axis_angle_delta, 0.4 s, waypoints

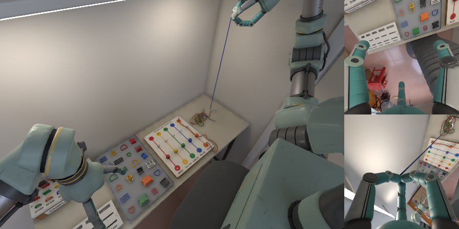R 383 -495 1360, 70 16 -69, -61 65 -46, 3, tips 0 -9 132, 7 3 132, -10 6 133. L 405 171 1071, 0 0 -100, 0 -100 0, 142, tips 0 82 147, 71 -41 147, -71 -41 147. Base. Camera 159 149 1537, 43 -54 -73, -78 -62 -1

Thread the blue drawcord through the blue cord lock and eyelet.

right position: 0.0 0.0 0.0; gripper: 0.0; thumb: 0.0 0.3 -0.2; index: -0.4 0.0 -0.3; middle: 0.6 -0.3 -0.3
left position: 0.0 0.0 0.0
base: 0.0 0.0 0.0
